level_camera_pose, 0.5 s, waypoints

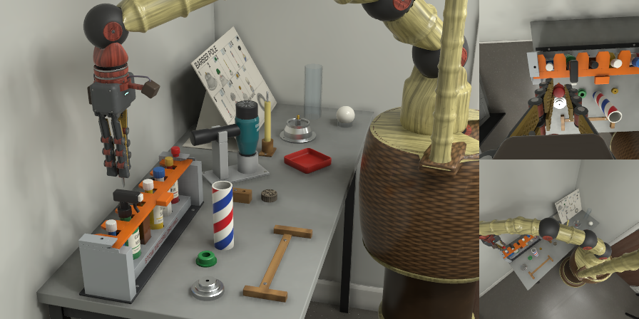R -245 605 1294, 1 100 1, 29 -1 96, 20. Camera 874, -1 42 91, 100 2 0
R439651574501600501529499596020

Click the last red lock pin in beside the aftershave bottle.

R428664559499600500529500596000
